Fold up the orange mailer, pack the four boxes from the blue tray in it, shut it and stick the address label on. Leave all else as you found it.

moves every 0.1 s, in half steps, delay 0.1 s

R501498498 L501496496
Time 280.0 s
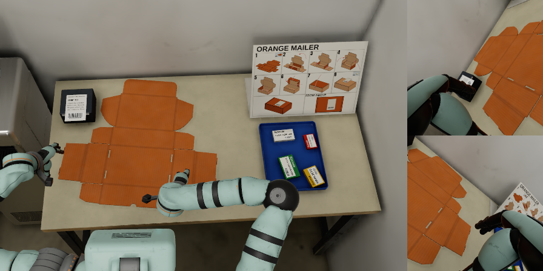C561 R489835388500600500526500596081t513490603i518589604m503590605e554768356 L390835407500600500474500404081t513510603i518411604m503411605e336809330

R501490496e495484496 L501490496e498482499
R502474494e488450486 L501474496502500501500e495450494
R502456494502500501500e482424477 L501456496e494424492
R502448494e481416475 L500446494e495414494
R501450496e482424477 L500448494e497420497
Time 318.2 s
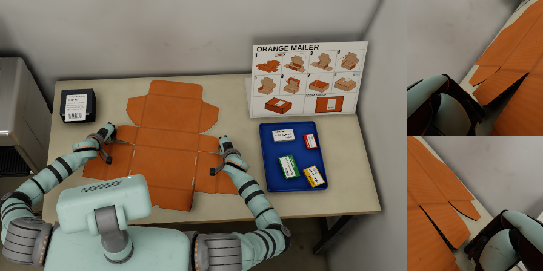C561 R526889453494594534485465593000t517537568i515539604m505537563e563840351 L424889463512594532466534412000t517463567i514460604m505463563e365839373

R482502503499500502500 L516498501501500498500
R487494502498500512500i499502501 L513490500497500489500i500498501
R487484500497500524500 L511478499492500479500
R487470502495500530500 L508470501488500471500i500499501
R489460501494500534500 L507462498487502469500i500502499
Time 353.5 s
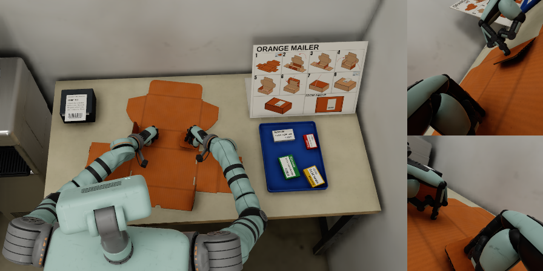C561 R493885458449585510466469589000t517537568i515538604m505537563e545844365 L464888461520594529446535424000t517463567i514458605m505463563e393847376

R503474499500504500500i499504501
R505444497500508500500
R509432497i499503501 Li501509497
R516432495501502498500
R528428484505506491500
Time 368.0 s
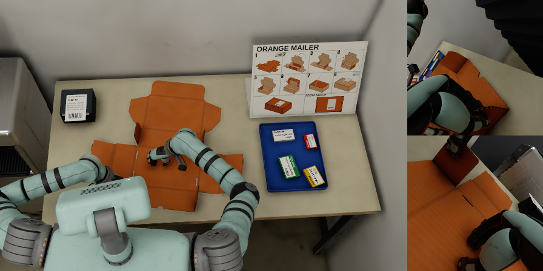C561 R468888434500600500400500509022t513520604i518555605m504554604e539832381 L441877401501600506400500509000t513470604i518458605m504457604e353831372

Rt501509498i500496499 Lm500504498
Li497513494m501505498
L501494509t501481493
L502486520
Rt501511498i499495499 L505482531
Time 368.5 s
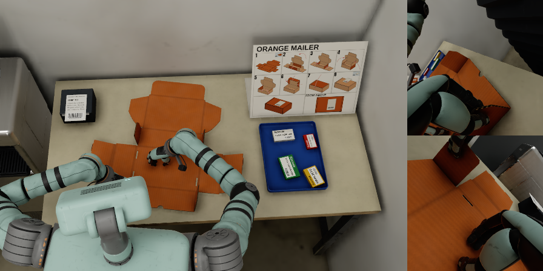C561 R468888434501600500400501509021t513521604i518555604m504554605e539832381 L441876402501600506400500509000t514469604i519459605m504458604e353831373

Rt501512498m500499499 L505482537
L504486541
L503490543
Rt501508499 L503494545
Rt501506500i500501501m500501501 L501500544
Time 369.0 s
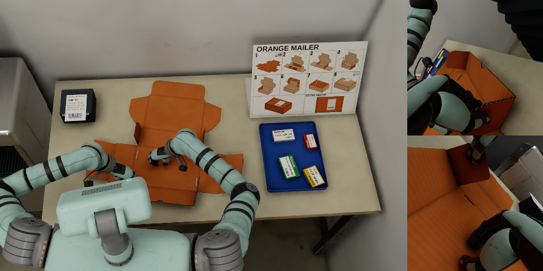C561 R469888434501600501400501509015t512524603i517550604m504553604e540832381 L443872411501600506400500509000t516468604i519458605m505458605e355827379

Rt501504500 L501504542
Rt501503500i500503501m500502501 L501508542
L501514542t498483492
Rt501502500i501505501 L502518540
Rt501501501 L501522536
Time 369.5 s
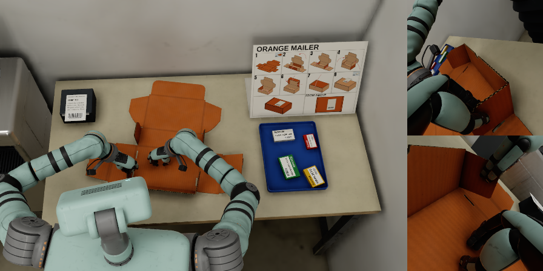C561 R469888434501600501400501509016t512523603i517550604m504553604e539832381 L444874421501600506400500509000t515468604i519458605m505458605e360827383

Rm500503501 L500526534
Rt501500501 L500522525
Ri500504501
hold
hold
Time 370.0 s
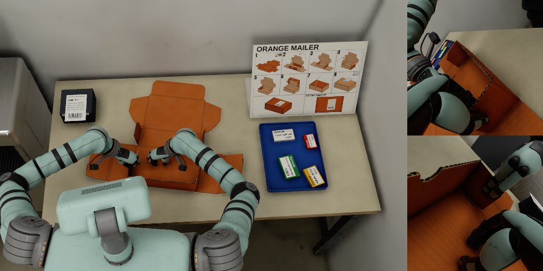C561 R469888434501600500400501509018t513523604i518553604m504555604e539832382 L444878426501600506400500509000t514468604i519458605m505458605e364828385

Rt500501500i500503501 L497502503t500491497i498507497m500503498
L497500503t501500500i500501500m500501500
Rt500502500m500501501 Lt500501500i500499500m500499500
Rt500504500i500501501 L500494506t500501500i501499501m500498500
Rt501506499i500500501m500500501 L500472525502500501500t499501500i500498501m500497500
L501450549506500500500t499502500i500498500m500497500
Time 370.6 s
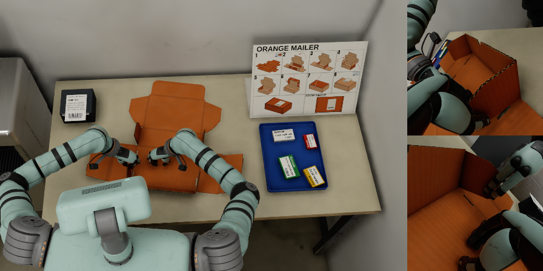C561 R469888434501600500400501509018t513522604i518552604m504554604e539832382 L444876427500600506400500509002t515471604i519456606m505457605e364828385

Ri500501500m500501500 L503448564507500498500t499509500i500489500m500490500
Rt500505500i500503500 L505460571506500500500t499513500i499484500m500487500
Rt500504500 L507478576506500500500t499509501i499486500m499488501
Ri500502501 L506492582506500500500t499504500i499493499
Rt501506499i500500501 L505500583504498499500t499500500
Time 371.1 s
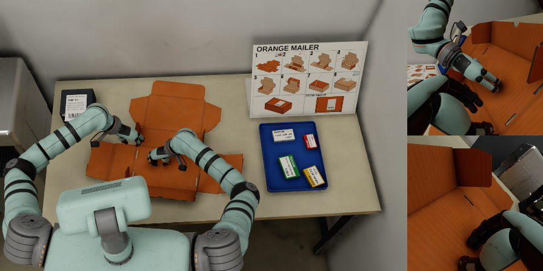C561 R469888434501600500400501509018t513522604i518552604m504555604e540832381 L445867446501599512400500510028t513482605i518441606m504442605e370821394

Rt501508499i500499500 L505504577504498499500t500499500
Rt501508499 L502502547
Rt501507499 L501500517
Ri499500500
L498500499502500501500
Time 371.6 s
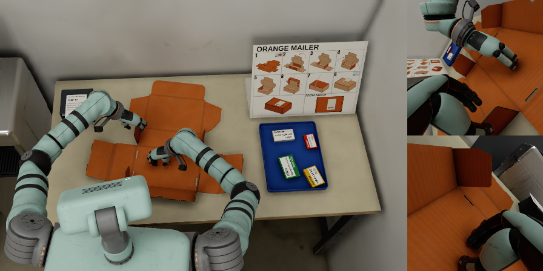C561 R469888434501600500400501509018t513522604i518552604m504555604e540832381 L446867460501599514400500509028t513481605i518440605m504441606e381818399

L498500499
L499502502t500497500i500502500m500503500
L499516502t500495500i500505500m500506500
L502532501t500495500
L502540501t500495500i500505500m500506500
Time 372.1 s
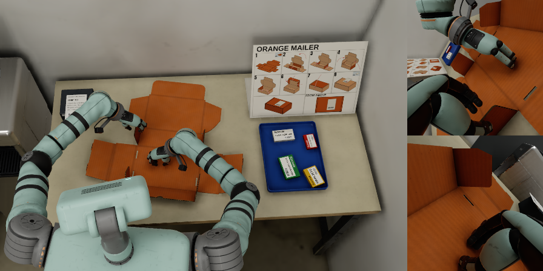C561 R469888434501600500400501509018t513523604i517552604m504555604e540832381 L446870460501599514400500509021t513478605i518443605m504445606e382819399

L501536503500502500500t500496500i500505500m500506500
L501520503t500496500i500505500m500506500
Lt500495500i500505500m500506500
Lt500495500i500505500m500506500
Lt500495500i500505500m500506499
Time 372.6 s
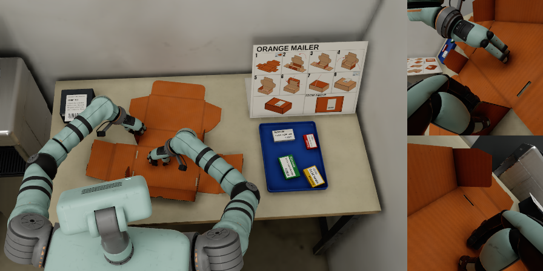C561 R469888434501600500400501509018t513523604i517552604m504555604e540832381 L447876460501599514400500510007t513471605i518451605m504454606e385822398

Lt500495500i500505500
Lt499500500i500506500m500501500
Lt500493497i500504498m500503498
Lt501485494i499507496m500506497
Lt502480492i499509495m500507496
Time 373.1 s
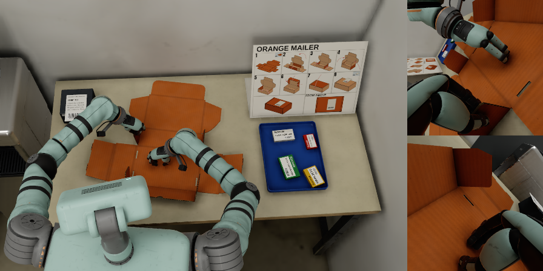C561 R469888434501600500400501509018t513523604i517552604m504555604e540832381 L447876460501599514400500510000t513469605i518457605m503457606e385822398

L498498499
Lm501508496
hold
hold
L498498487502500501500
L498496472504500499500
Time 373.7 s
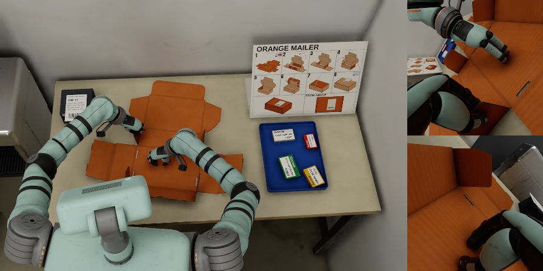C561 R469888434501600500400501509018t513523604i517552604m504555604e540832381 L446876460501599514401500510000t513467604i517457605m503457606e385822398

L496496465504500499500
Rm500499500 L494500465504500499500
L496504465503500499500
L496508465503500499500
L494512465504500499500t507482493
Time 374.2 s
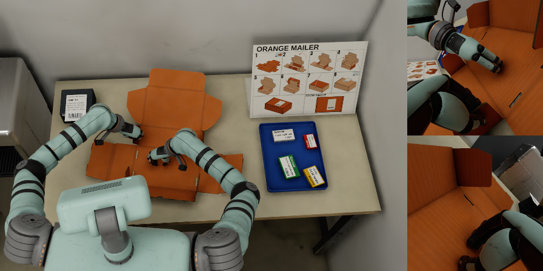C561 R469888434501600500400501509018t513523603i517552604m504554604e540832381 L446875452502598520400500510000t510467604i517457604m503457605e376825394

L496516465
L495520469502500501500
L495524471504500499500
Rt500506500 L496528473
Rm500501501 L497530478502500501500
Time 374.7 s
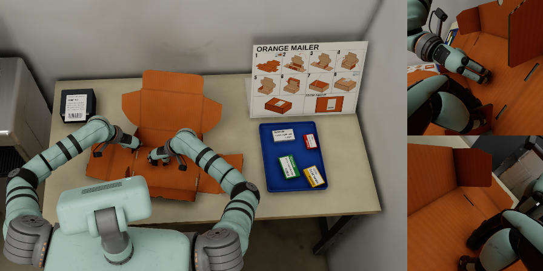C561 R469888434501600500400501509018t513523603i517552604m504554604e540832381 L445878444502597525400500510000t510467604i517457604m503457605e370829388

L496532480504500499500
Rt501504500i501501501 L497532484504500499500
Rt500503500i501502501 L497522491t507481492
Rt500502500
Rt500501500i500503501m500502501
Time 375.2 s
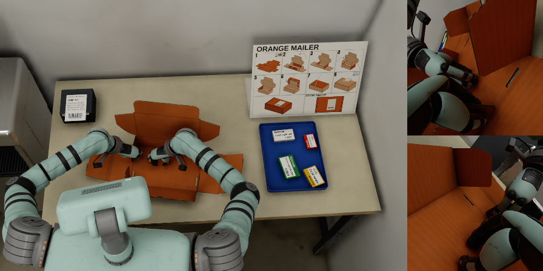C561 R469888434501600500400501509018t513523604i517552604m504554605e539832382 L445885439503596528400500510000t511467604i517457604m503457605e368833383

hold
R504516493
R521484486504500501500t500500501i500505501m500503501
R541446477508500501500t500497501i501506501m500504501
R550418474510500501500t500496500i500505500m500504500
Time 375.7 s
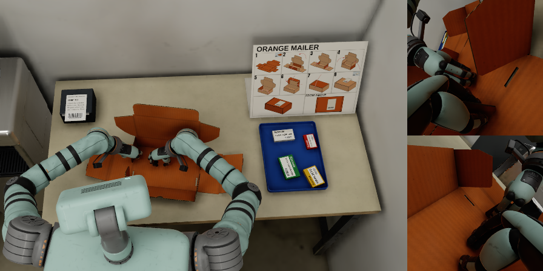C561 R471887433501600501400501509019t513523604i517555605m504556605e543832380 L445885440503596528401500510000t512467604i517457604m503456605e368833383

R553414464509500499500t500497500i500503500e573470475
R557424453509500499500t500498500
R559434445509500499500
R567446441506500500500
R574458444504500499500
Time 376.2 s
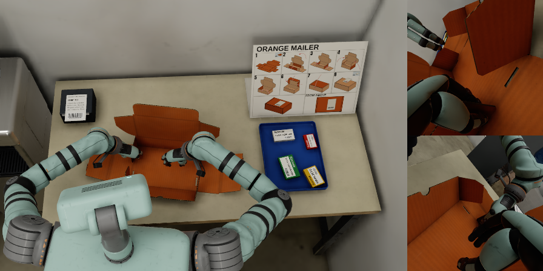C561 R486866423502599512401501510027t513519604i518559605m504559605e564824372 L445885440503596528401500510000t512467604i517457604m503456605e368833383

R585474451
R586490460
R556496476
hold
Lt507481492i499508496m501509495
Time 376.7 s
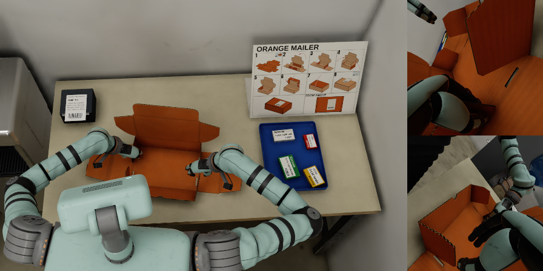C561 R506860412502599514401500510028t513519604i518559605m504560605e581814356 L445885439503596528401500510000t512467604i517457604m503456605e368833383

hold
hold
hold
R499498497
R497500497 Li500507497m499510495
hold
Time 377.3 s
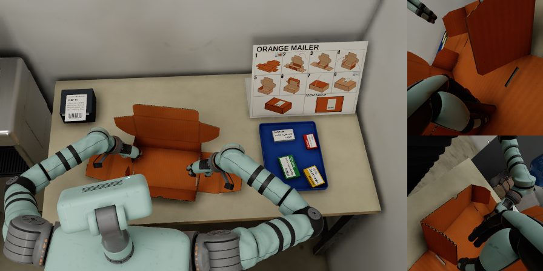C561 R506860412502599514401501510028t513519604i518559605m504560605e581814356 L445885440503596528401500510000t513467604i517457604m505457605e368833383

R499498497
Lm502508496
hold
R497508501502498501500t500505500i500496500m500495500
R496526505502496501500
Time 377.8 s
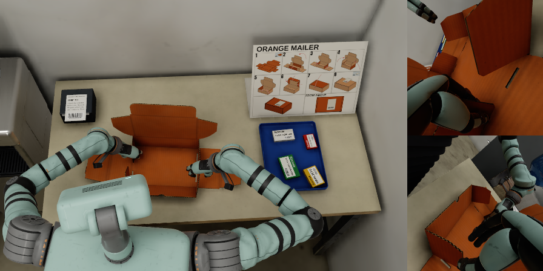C561 R506861412502599514401501510028t513519604i518559605m504560605e581814356 L445885439503596528401500510000t514467604i517456604m502458605e368833383

R497540510500494500500t500505500i500495500m500495500
R497544510500494500500t500504500i500495500m500495500 Lt504482492
R497542510500496500500t500504500i500495500m500495500
R497542510501496498500t500504500i500495500m500495500
R496532507501496498500t500504500i500495500m500495500
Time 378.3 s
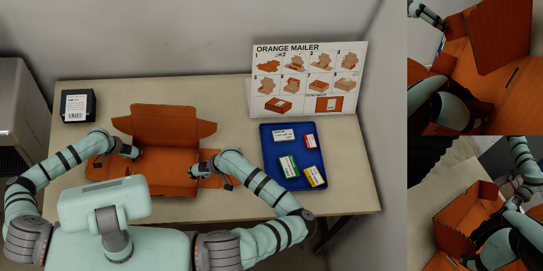C561 R505871414501599514400500506013t513526604i518552605m504552605e577821356 L445885439503596528401500510000t513467604i517456605m502458605e368833383

R497512503t500504500i500495500m500495500
Rt500504500i500495500m500495500
Rt500505500i500495500m500495500
Rt500505500i500495500
Rt500504499i500497499m500499499
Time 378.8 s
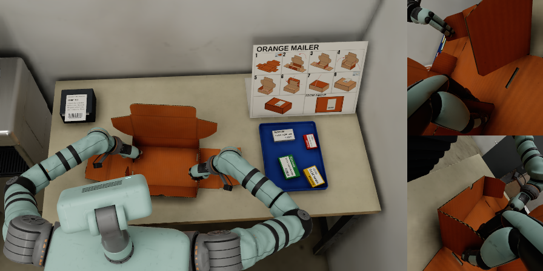C561 R505876415501599514400501504001t513531605i518546606m504544606e575823357 L445885439503596528401500510000t513467604i517456605m502458605e368833383

Rt501511496i499493497m500497498
Rt502518492i499489494m500495496 Lt503482492i500509496
Rt502518492i499488494m500494497
Rt502519492i499486494m500493497
hold
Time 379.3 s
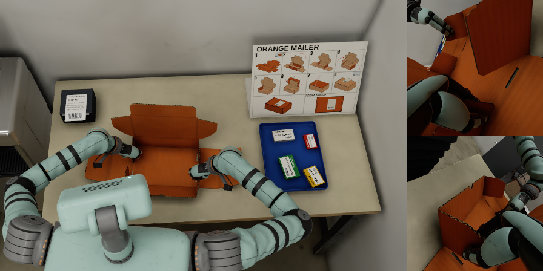C561 R505876415501599514400501504000t513533604i518544605m503543605e575823357 L445885439503596528401500510000t513467604i517456605m502458605e368833383

hold
hold
R498504512
R498510525
R500514527
R500516525
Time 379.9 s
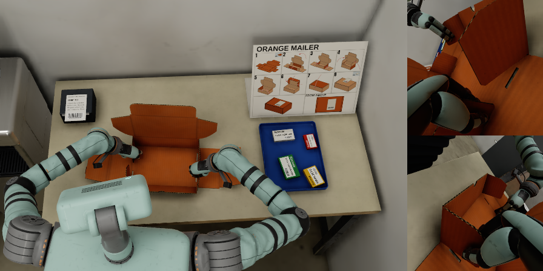C561 R505877419501599514400500504000t513533604i517543605m503543605e574824359 L445885439503596528400500510000t513467604i517456605m502458605e368833383

R501520523 Lt502482492m502508495
R502524520
R501526517
R500526515t500519492 L498502499503498499500
R501518509 L499502497519496500500
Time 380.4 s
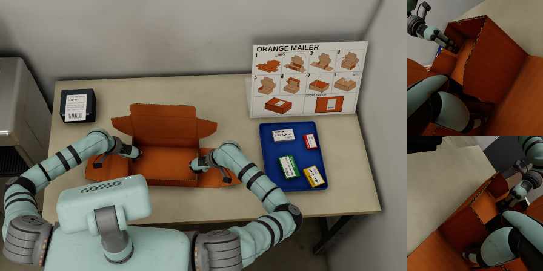C561 R505883425501599514400500504000t514533604i517543605m503543605e569827362 L445885439503596528400500510000t513467604i517456604m501458604e368833383

L499504496536496499500
L499504496543496497500
L500504494543494497500e495546437
L500504494545494497500
L502504494543494497500
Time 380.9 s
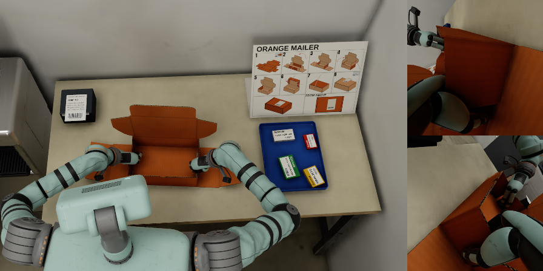C561 R505884426501599514400501504000t513533604i517543605m503543605e568828363 L445886439503581558400500505000t512467604i517456604m501457605e365840373

L509502497527494500500t502482492i500508497m503510495
L514504496511494506500
L511506497
hold
Li499510496
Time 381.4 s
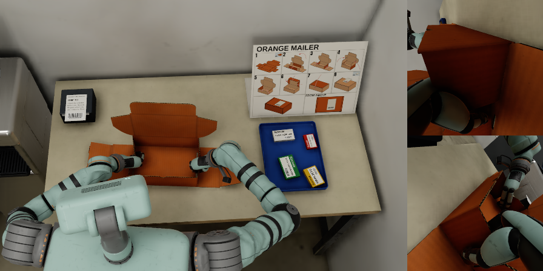C561 R505884426501599514400501504000t513533604i517543605m503543605e568828363 L447885439499572569400498501000t513467604i518456605m501458605e369847364

hold
Rt499514494i499491496m501495497
R501502498t500505498i500497499m500498499
R499494497t500499500i500501500m500501500
R496458501497498503500t500499500i500501500m500502500
R492418504494498505500t500499500i500502500m500502500
R492402504492498504500t500499500i500503500m500503500 Lt500482492
R499406504492498506500t500496500i500507500m500507500
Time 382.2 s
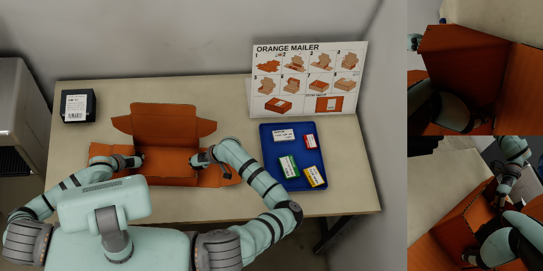C561 R504876426500599512400499503002t513530605i517545605m503544605e570823365 L447885439499572569400498501000t513467604i519456605m501458605e369847364

R532440506492498512500t500490499i500511500m500512500
R570478510493498517500t500489500i500512500m500513500e517494478
R591504512494498519500t500493500
R597516512495498522500m501504500 Li498510495m503510494
R597518512496500520500
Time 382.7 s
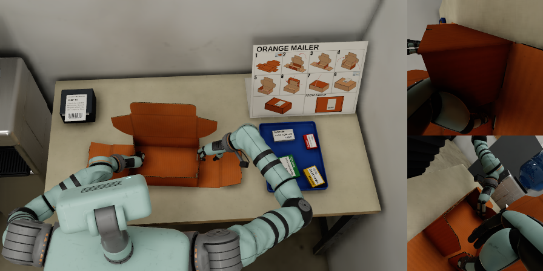C561 R516863428487599505401487502026t513520605i517558605m503559605e575817363 L447885439499572570400497501000t513467604i519456605m501458605e369847364

R595520511496500520500
R589530511496498518500 Lt500482492i500509496m502509495
R576542512496500518500
R544566506498500514500e452538531
R512580502499500508500e439550533
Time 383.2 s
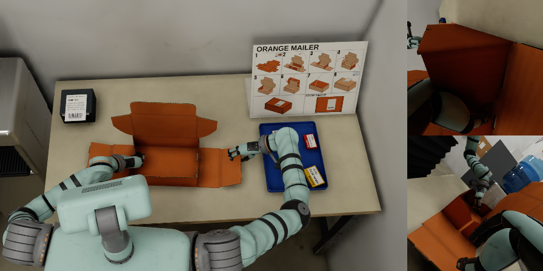C561 R541871432467594502406467502028t513519605i517560605m504560605e572820364 L447885439499572570400497501000t513467604i518456605m503458605e369847364

R496554499499500504500e457532522
R494516498e484510510
R497500497
hold
hold
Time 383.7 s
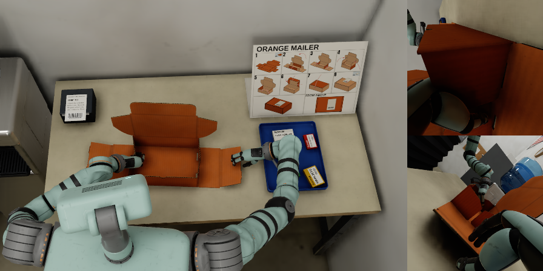C561 R542883432462593501407462502028t513519605i517560605m504560605e564827368 L447885439499572570400498501000t513467604i518456605m503458605e369848364

R492494499t500504500i501497500m500497500
R485490500t500507500i501495500m500495500
R484490497i500495500m500495500
R486490498t499505500i500495500m500495500
R485490500t499505500i500495500m500495500
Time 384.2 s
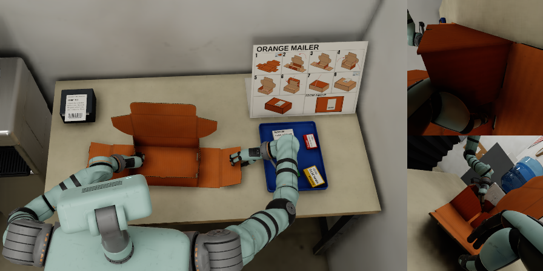C561 R540882432463593501407463502019t513524605i518555605m504555605e565828367 L447885439499572570400497501000t513467604i518456605m503458605e369848364

R484490499t500503500i500495500m500495500
R484488497t500499500i500494500m500495500
R484488497i500494500m500495500
R484490499i500494500m500495500
R484490499i500494500m500495500
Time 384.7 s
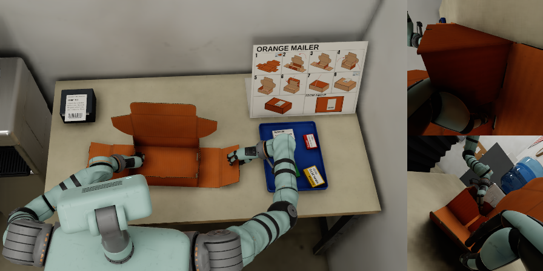C561 R536879432463593501407463502010t512525605i518547606m504548605e566828365 L447885439499572570400497501000t513467604i518456605m503458605e369848364

R482490498t500504499i500498499m500500499
R482492498t501511497i499495497m500499498
R484490499499500496500t502517495i499493496m500498498
R484486499499500489500t502519493i499492495m500496498
R477472499499500477500
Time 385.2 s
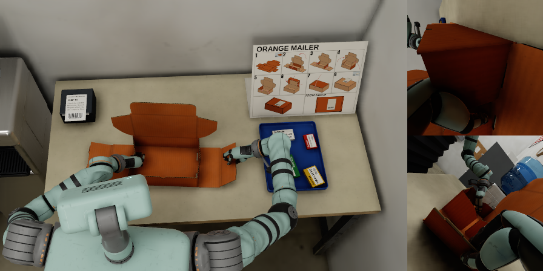C561 R532878432464593501407464502001t513528604i517540605m504544604e566829364 L447885439499572570400497501000t513467604i518456605m503458605e369848364

R469456499499500462500t502518494i499489495m500496499
R458450499500500454500i499488494
R449450501499500451500t502516494m500495498
R441452500499500451500
R437456501499500451500
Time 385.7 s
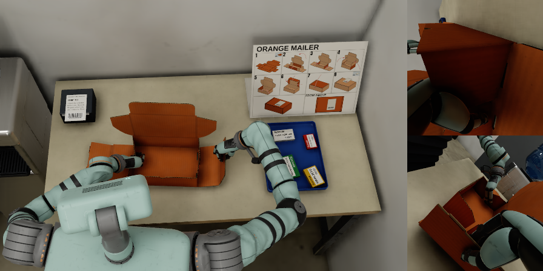C561 R524868432499600500400499502000t514530604i521540604m503541604e571820366 L447885439499572570400497501000t513467604i518456605m503458605e369848364

R433466500499500458500t501518493m501497499
R433472500499500464500
R435480500498500479500
R437486501
R444492499
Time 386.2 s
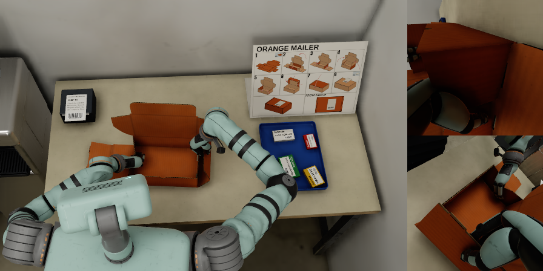C561 R508860432535594499406535503000t514530604i522540604m504541604e563811381 L447885439499572570400498501000t513467604i518456605m503458605e369848364

R452498499
R471500499
hold
Ri494488494m500496497
hold
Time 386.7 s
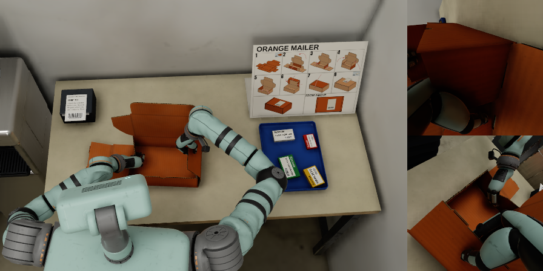C561 R498859433535594499406535502000t514530604i522540604m504541604e557812385 L447885439499572570400497501000t513467604i518456605m503458605e369848364

R503496497t501513496i495489495m500496498
R521494498t501504499i500496498m500498499
R542492499t501499500i502500499m500499500
R558492497501500504500t500499500i501501500m500501500
R568492498501500511500t500498500i501502500m500502500
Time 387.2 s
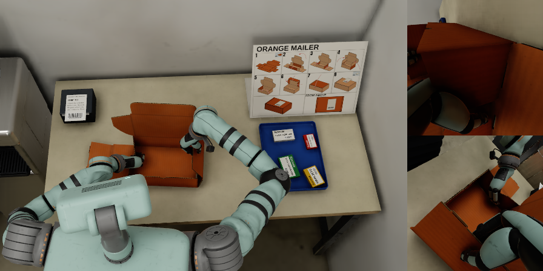C561 R503858432535594499406535502000t514529604i521542605m504542604e560811383 L447885439499572570400498501000t513467604i518456605m503458605e369848364

R573478500500500525500t500498500i501502500m500503500
R577466503500500540500t500495500i501509500m500509501
R584468508500500546500t499490500i500514501m500513501
R591480510501500549500t499486500i498518501m500514500
R597506512501500544500t499483500i498518500m499515500
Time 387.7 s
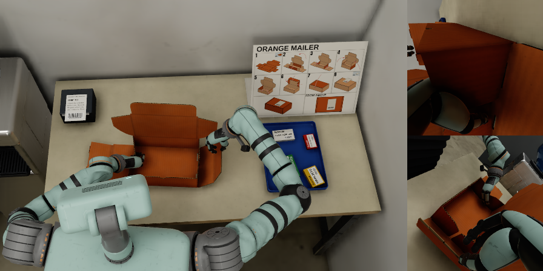C561 R523853433507600500400507502015t514523605i523550605m504551605e574810370 L447885439499572570400497501000t513467604i518456605m503458605e369848364

R590534514501500538500t500482500i497519500m499519500
R557566512502500534500t500486500i497515500m499518500
R518588510502500528500t500493500
R479584506500500521500m500505500
R449564503500500519500
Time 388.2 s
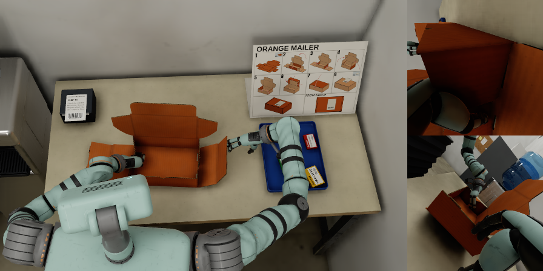C561 R540865437471596501404471502062t513501605i519576606m503576605e571819368 L447885439499572570400497501000t513467604i518456605m503458605e369848364

R439522502501500515500m500501501
R441482500501500511500m500501500
R444470499500500506500
R444474499
R439482500
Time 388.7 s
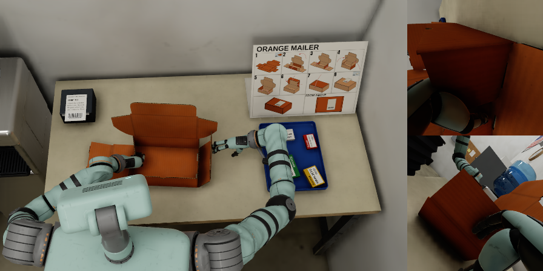C561 R526870438458591501409458502064t513501605i518577606m503577605e565826369 L447885439499572570400497501000t513467604i518456605m503458605e369848364

R435488500
R433494500i499501500
R435500500
R441504500
R448510500i500503499
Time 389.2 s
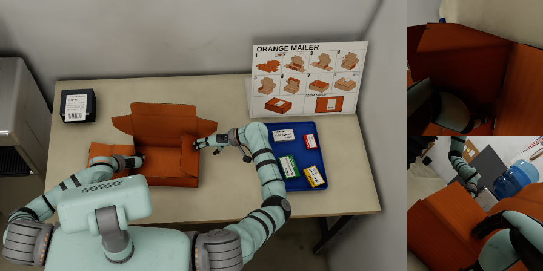C561 R509867438458591501409458502063t513501605i518576606m503577605e561829369 L447885439499572570400497501000t513467604i518456605m503458605e369848364

R456514501i500501500
R465514504
R480508502
hold
R499500497m500499501
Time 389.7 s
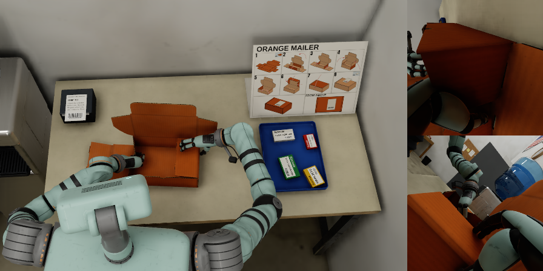C561 R499871439458591501409458502065t513501605i517578606m504578605e556832371 L447885439499572570400497501000t513467604i518456605m503458605e369848364

Rt500505500i500497500m500497500
Rt500511500i500494500m500495500
Rt500512501i500493501
Rt500505500i500498500m500498500
hold
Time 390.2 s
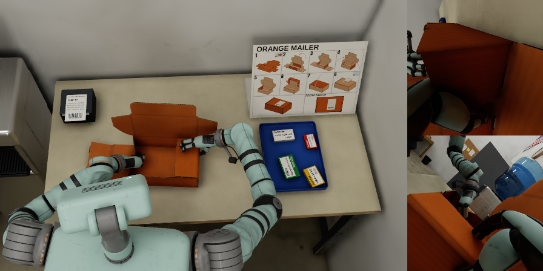C561 R499871439458591501409458502059t512504605i517574606m503576605e556832371 L447885439499572570400497501000t513467604i518456605m503458605e369848364

Lt501480491i498511495m501509494
R498504499502500492500t500506500i500497500m500497500 Lt503471484i498517491m501512492
R499512497507500485500 Lt503470483i499518491m501513492
R501514498510502482500t500506500m500496500
R500516500512502481500t500506500i500496500m500496500
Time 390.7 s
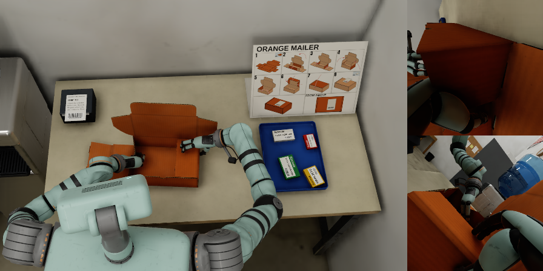C561 R499872439463593504407463501057t512505605i517574606m503575605e556832371 L447885439499572570400497501000t513466604i517456604m504458605e369848364

R502514501514502481500i500495500m500496500
R502512501516502482500t500505500i500494500m500496500
R504512501518502483500t500505500i500494500m500496500
R504510501517502485500i500494500m500496500
R504508501517502486500t500504500i500494500m500496500
